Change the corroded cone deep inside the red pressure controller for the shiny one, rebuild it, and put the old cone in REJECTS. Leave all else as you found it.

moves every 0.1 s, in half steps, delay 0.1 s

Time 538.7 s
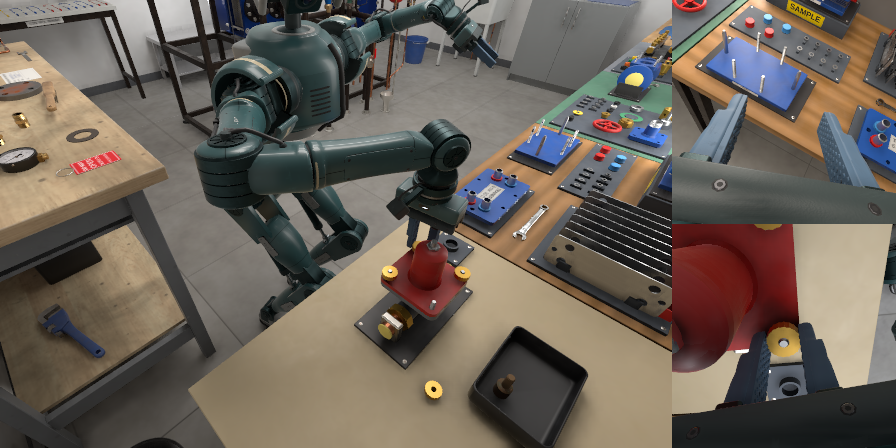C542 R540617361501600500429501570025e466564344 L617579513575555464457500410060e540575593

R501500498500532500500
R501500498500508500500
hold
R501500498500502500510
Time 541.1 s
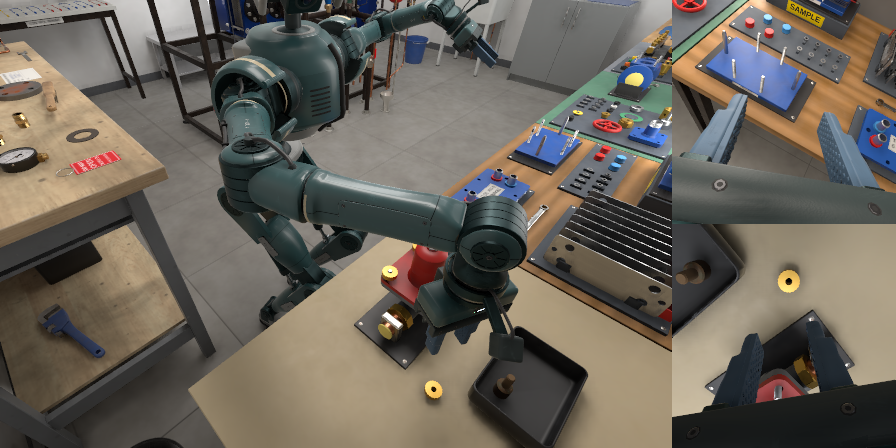C542 R539617310500600501407501463037e473566345 L617579512575555464457500410060e540575593

R501594477498444499500
R500570489498454499500
R501538496498472499500
hold
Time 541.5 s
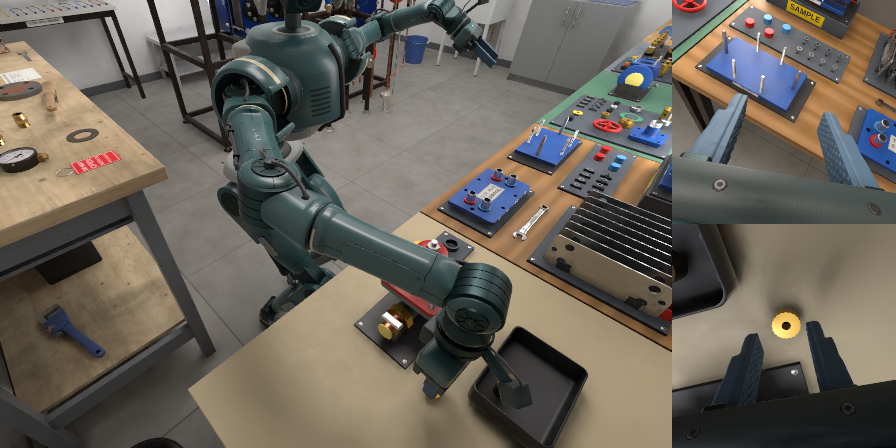C542 R539634305500600501427501432037e476574346 L617579512575555464457500410060e540575593

hold
hold
R497512501
R496522500
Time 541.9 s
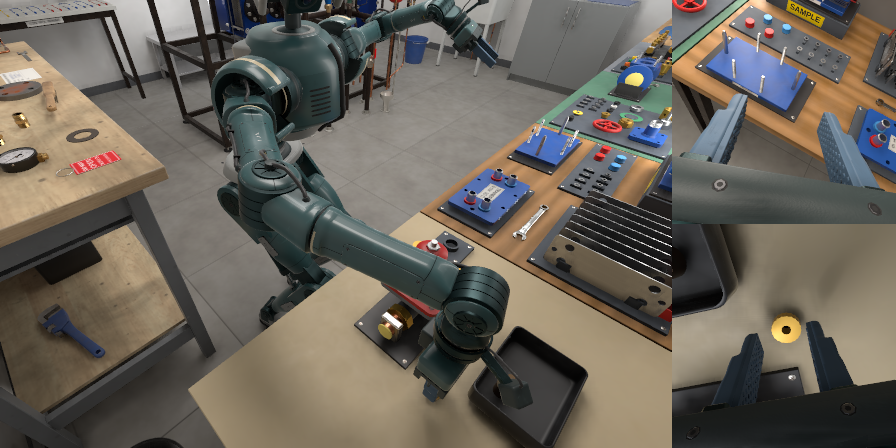C542 R540635305501600500428501431037e476575346 L617579512575555464457500410060e540575593

R496528500
R498524499499500502500
R500516500
R500508500
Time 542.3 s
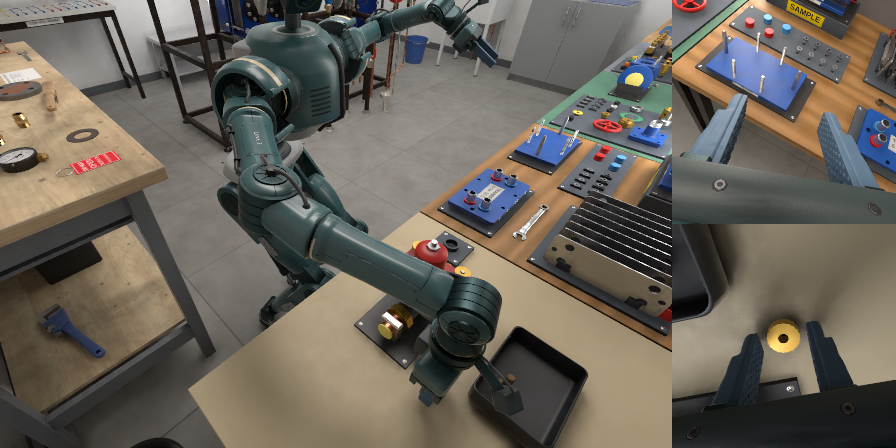C542 R539640305500600500428500431037e476577346 L617579512575555464457500410060e540575593

hold
R500502500
hold
R500500500500500500462
hold
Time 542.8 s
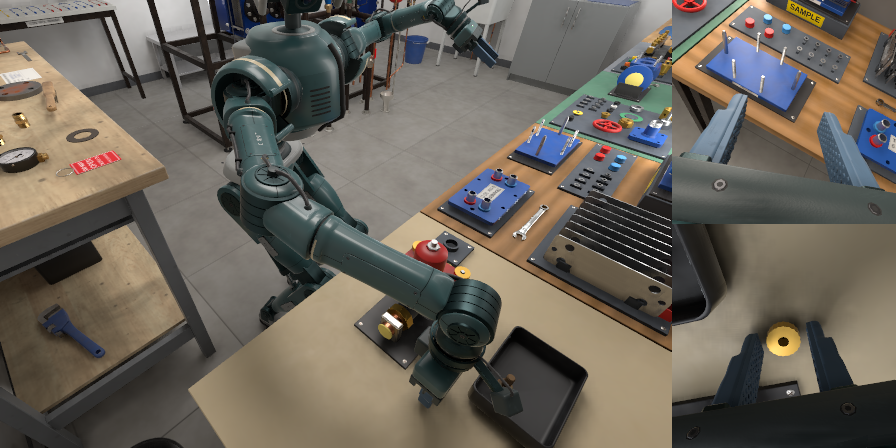C542 R539641305500600500428500431037e477577346 L617579512575555464457500410060e540575593

R500500500
hold
hold
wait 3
R501482503500474500500
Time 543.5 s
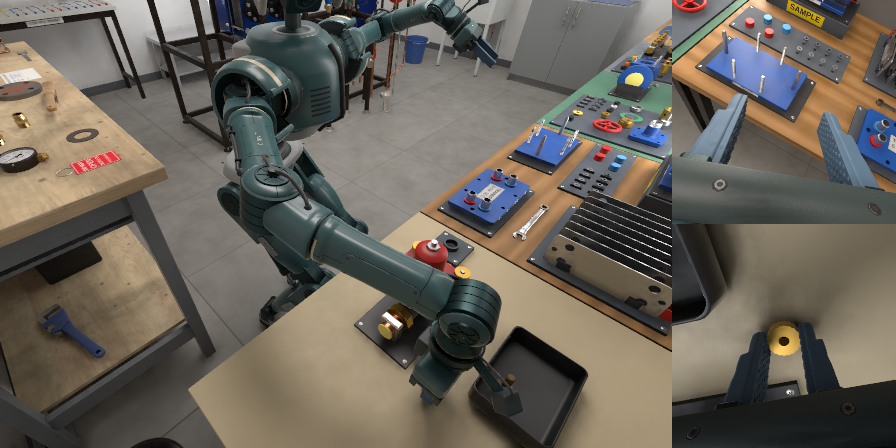C542 R539641305500600500428500431026e477577346 L617579512575555464457500410060e540575593

R501462503500444500500
R499448502500416500500
R499446504500402500500
R500448506500394500500e492476499
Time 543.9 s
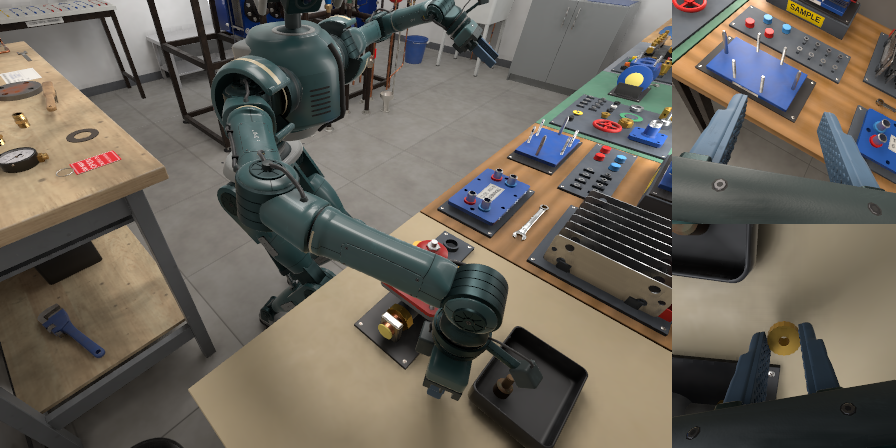C542 R539633306500600500465500406026e476575346 L617579512575555464457500410060e540575593

R500448511500394500500e492476499
R501448513500392500500e491474501
R500452517499392502500
R499452519499392502500
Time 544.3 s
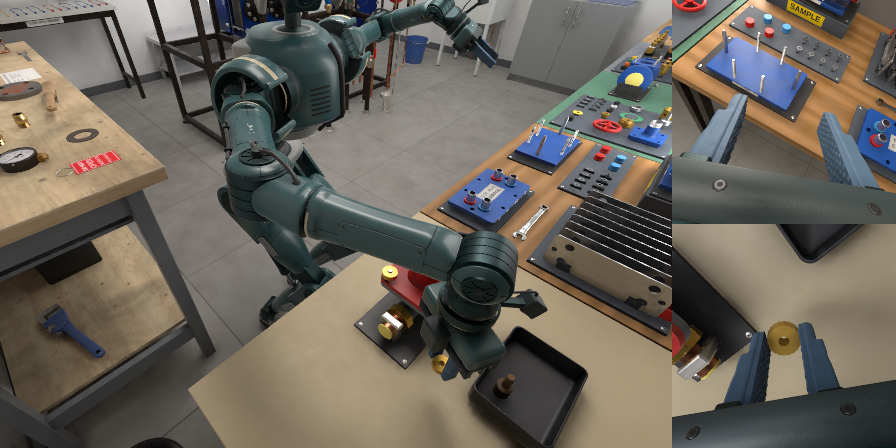C542 R539622308500600500540500408026e474570345 L617579512575555464457500410060e539575593

R500452522500392500500
R500454526500392500500
R500456528500392500500
R500460532499392502500
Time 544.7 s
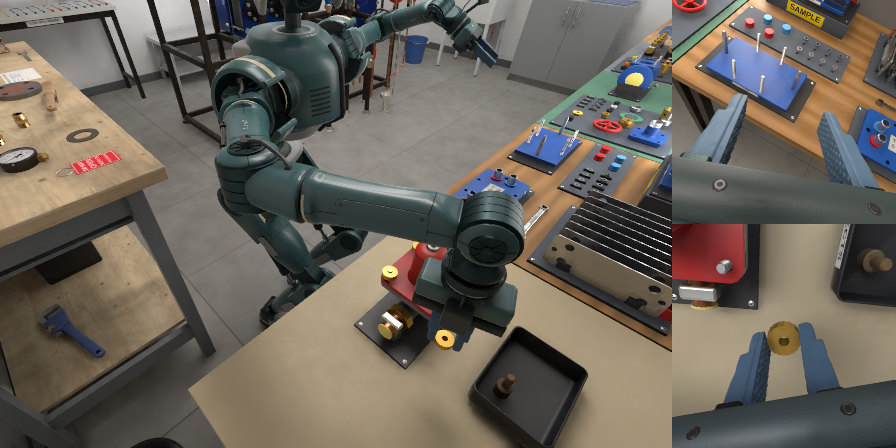C542 R539613313500600500593500463026e472567345 L617579512575555464457500410060e540575593

R499462534500394500500
R500462539500394500500
R500464539500392500500
R500468543500392500500e494486500
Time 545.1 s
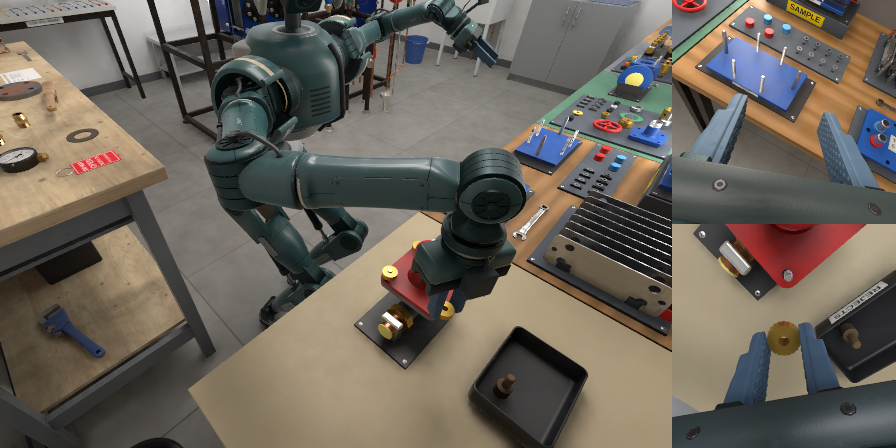C542 R539604320500600500592500538026e469565345 L617579512575555464457500410060e540575593

R498478542500396500500e489486500
R499500534499406502500e492502499
R499522523500422500500e493510497
R500522511500456500500
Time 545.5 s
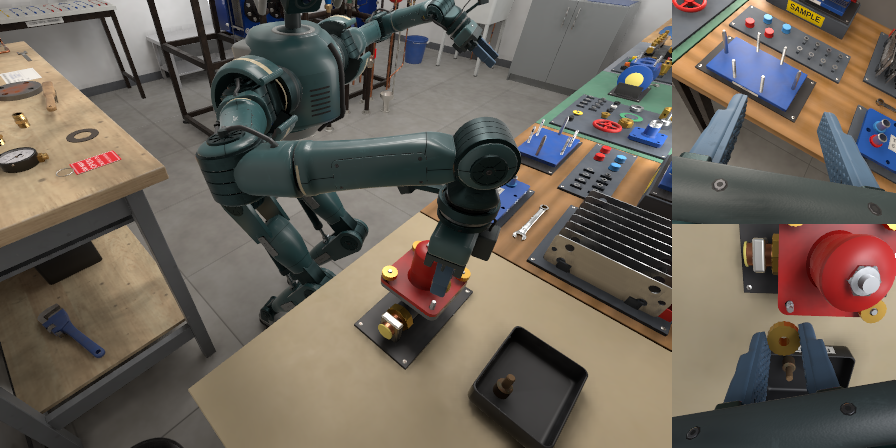C542 R539602328500600500545500589026e467563345 L617579513575555464457500410060e540575593

R499508504500484500500
hold
hold
R502518501
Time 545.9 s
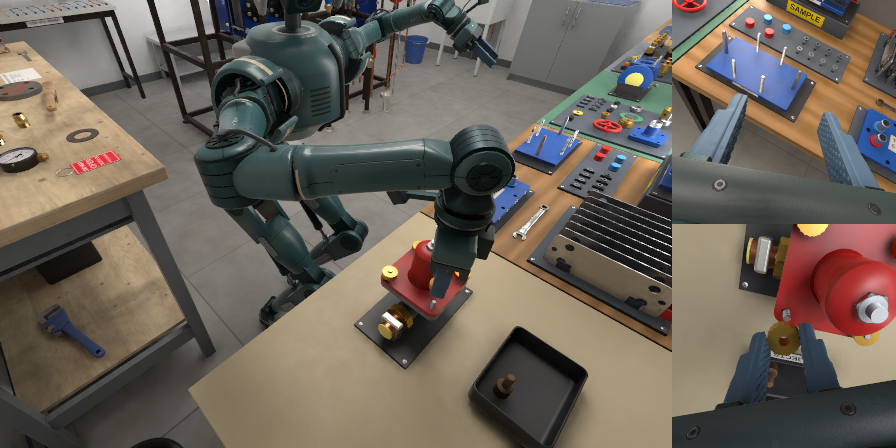C542 R538604329500600500533500594026e466564345 L617579512575555464457500410060e540575593

R503536503
R501542503
R501536503
R499530502
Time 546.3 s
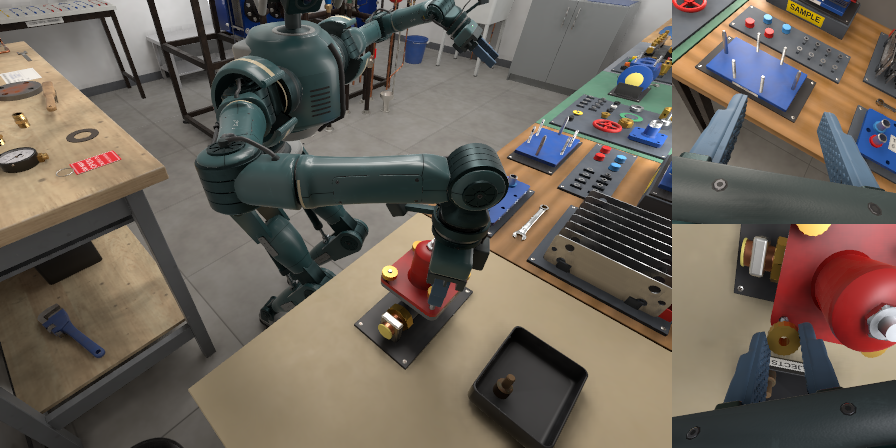C542 R539611329500600500533500594026e466566344 L617579512575555464457500410060e540575593

R500526500500508500500
R500516500500546500500
R500508500502590501500
R500500500503612499500
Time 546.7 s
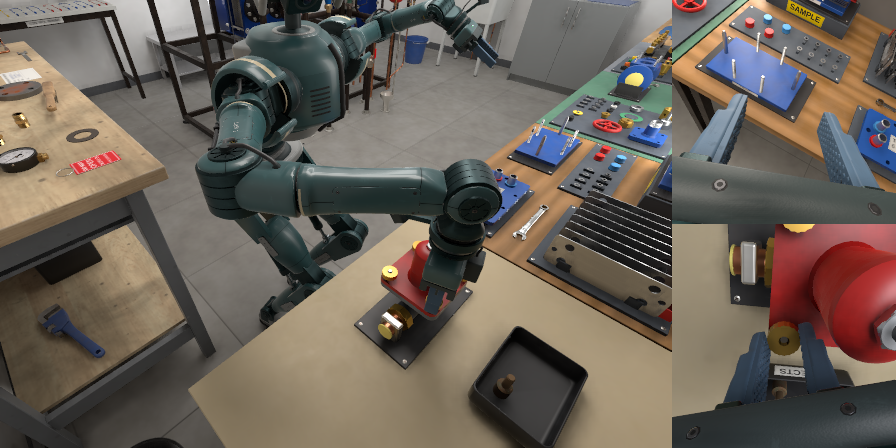C542 R539615329500600500553500585026e466568344 L617579512575555464457500410060e540575593

R497500501501616498500
R498500499503616499500e496492500
R498500499503618499500
R500500500503620499500
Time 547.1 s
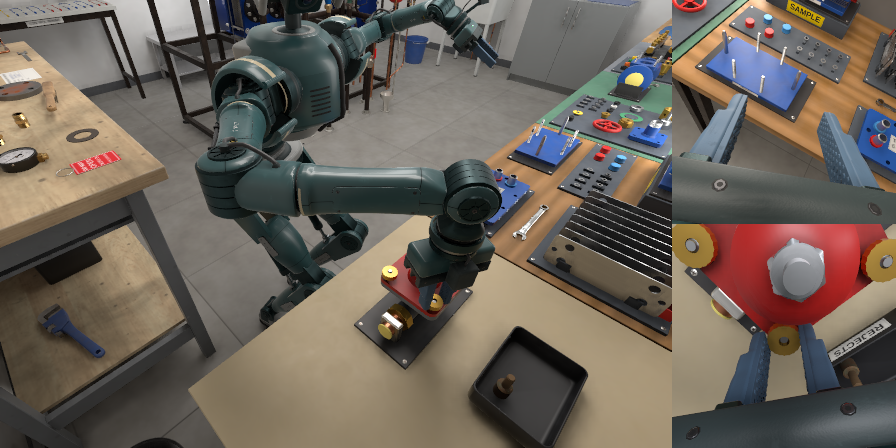C542 R539615329500600500598500519025e466568344 L617579512575555464457500410060e540575593

R498500499502620501500
R498500499503618499500
R498500499500616500500
R498500499500616500500
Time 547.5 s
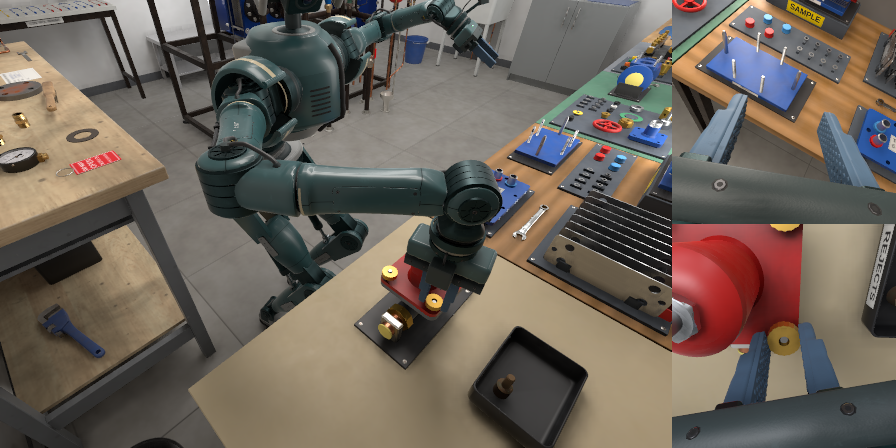C542 R539615329500600500578500438025e466567344 L617579512575555464457500410060e540575593

R498500499500618500500e500494500
R498500499502618501500
R497500501502618501500
R497500501502618501500
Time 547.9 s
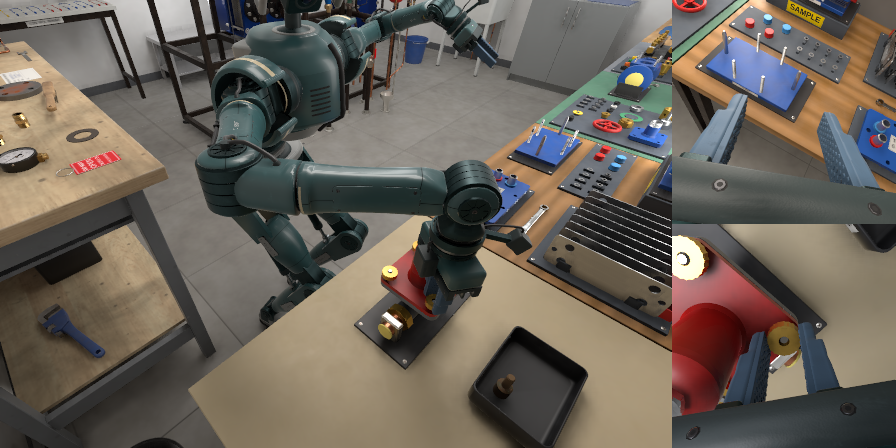C542 R539615329500600500506500400025e466567344 L617579512575555464457500410060e540575593

R497500501502618501500
R497500501502618501500e502492501
R497500501503616499500
R499500502503618499500
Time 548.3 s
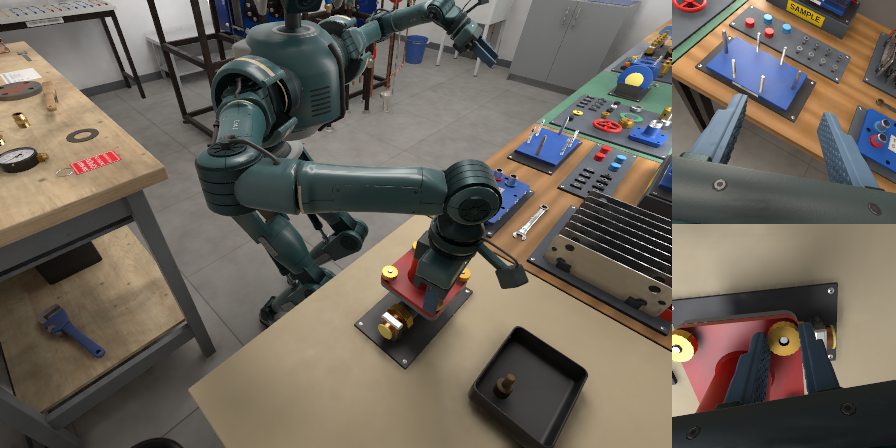C542 R539615329500600499422500437025e465566344 L617579512575555464457500410060e540575593

R499500502503618499500
R499500502503616499500
R500500500503616499500
R500500500503618499500e502492501
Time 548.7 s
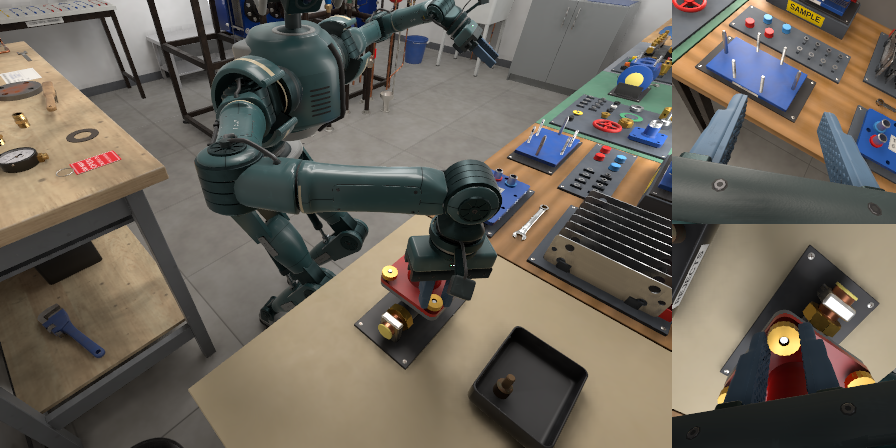C542 R539615329500600499400500505025e466566344 L617579512575555464457500410060e540575593

R500500500503618499500
R500500500503618499500
R500500500503618499500
R500500500500618500500
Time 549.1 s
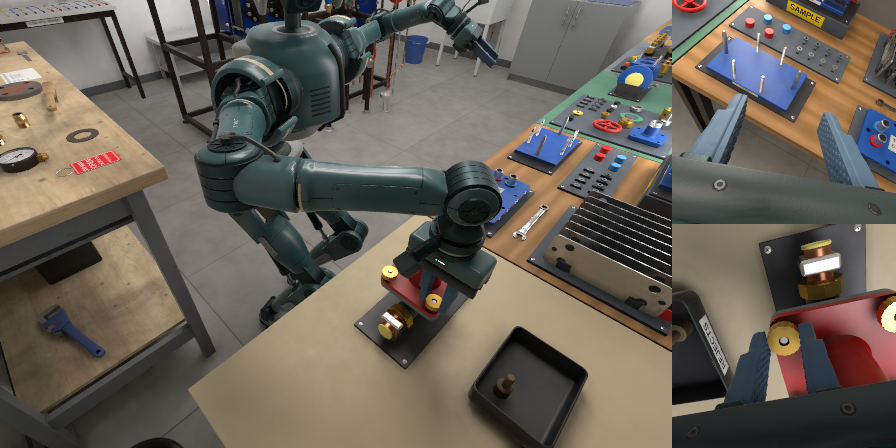C542 R539615329500600500438500578025e466565344 L617579512575555464457500410060e540575593

R500500500500610500500
R500500500502570501500
R500500500500528500500
hold
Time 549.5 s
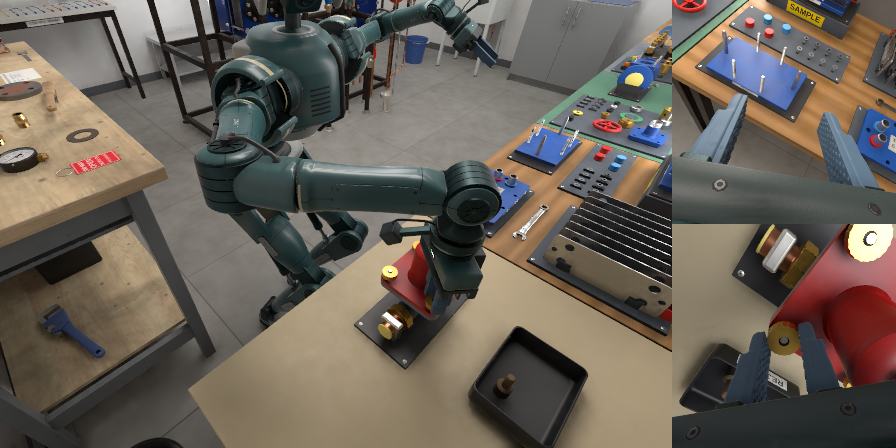C542 R539615329500600500495500600025e466566344 L617579512575555464457500410060e540575593

hold
R500500500500500500510
R500500500500500500508
hold
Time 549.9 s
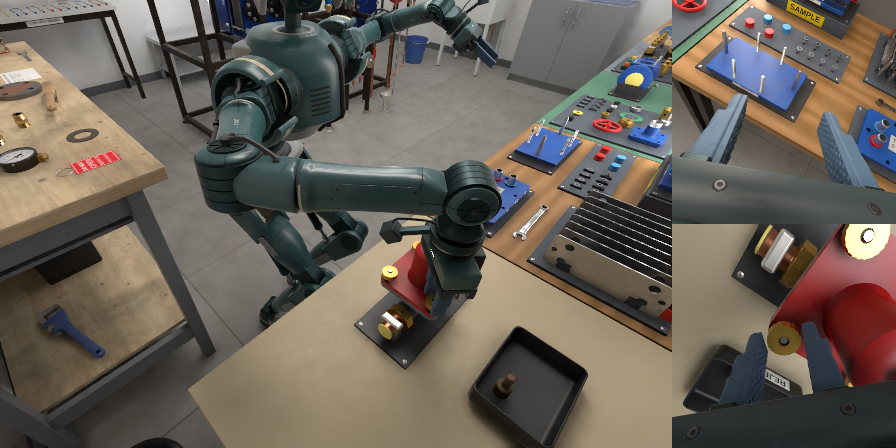C542 R539615329500600500496500600035e466566344 L617579512575555464457500410060e540575593

hold
R500500500500492500500
R500502500500450500500
R502506501500404500500e502498501
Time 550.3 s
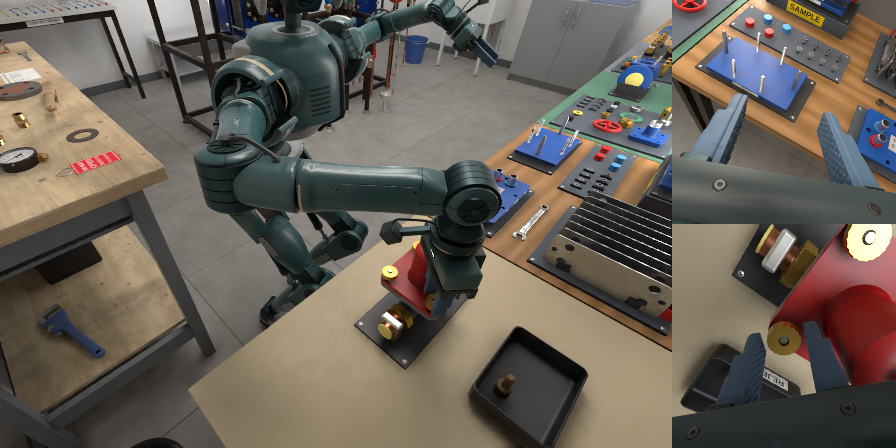C542 R539615329500600500490500600033e466566344 L617579512575555464457500410060e540575593

R503506499500380500500
R500502500498376499500
R500500500498376499500
R500500500498376499500
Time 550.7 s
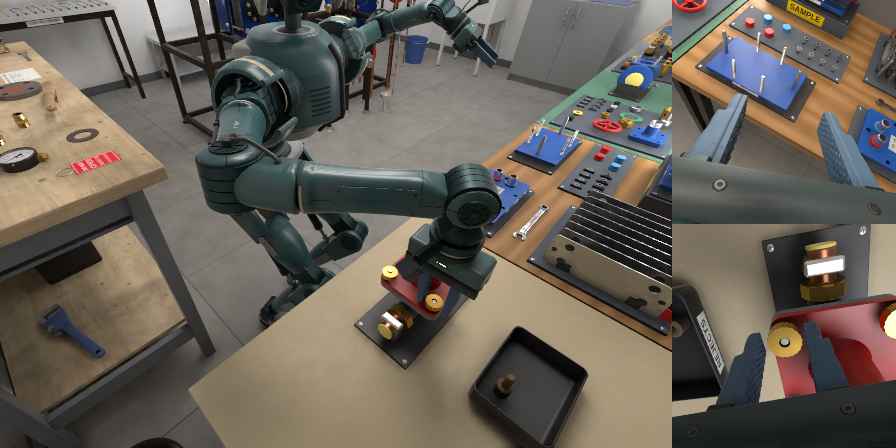C542 R539616329500600500419500559033e466566344 L617579512575555464457500410060e540575593

R500500500497374501500
R500500500497374501500e502494501
R500500500500374500500
R500498500500374500500
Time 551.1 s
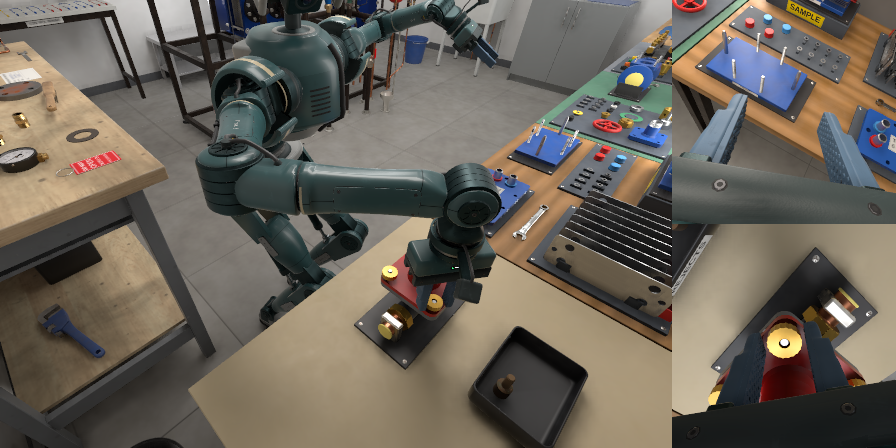C542 R539616329500600500403500474033e466566344 L617579512575555464457500410060e540575593

R498500499500374500500
R500500500498374499500
R500502500498374499500
R500500500498374499500
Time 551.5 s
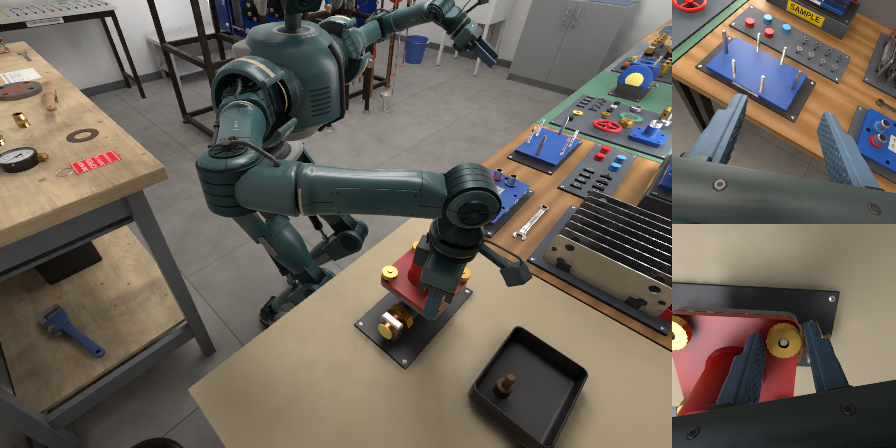C542 R539616329500600500461500408033e466567344 L617579512575555464457500410060e540575593

R500500500500374500500e500498500
R500500500499374502500
R500500500498374499500
R500500500498376499500
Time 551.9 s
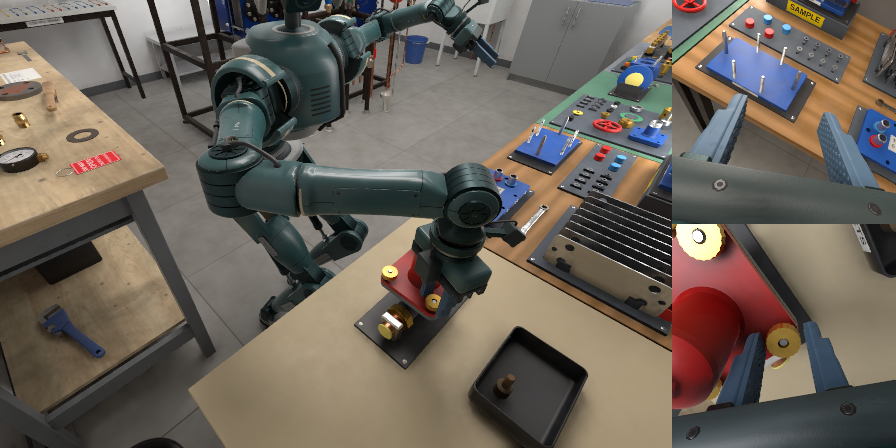C542 R539616329500600500548500412033e466567344 L617579512575555464457500410060e540575593

R500500500500376500500
R500500500499376502500e504494501
R500500500498374499500
R500498500498382499467
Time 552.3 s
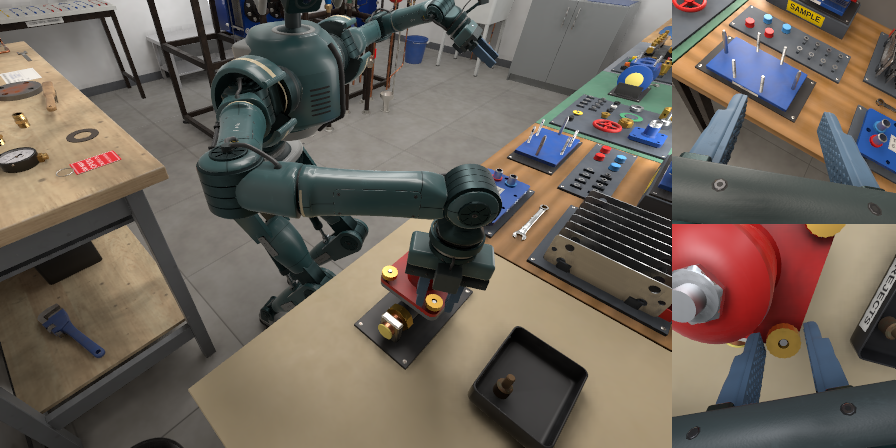C542 R539616329500600500598500483033e466568344 L617579512575555464457500410060e540575593

R500500500500424500500
hold
R500500500500496500500
R500500500500508500500
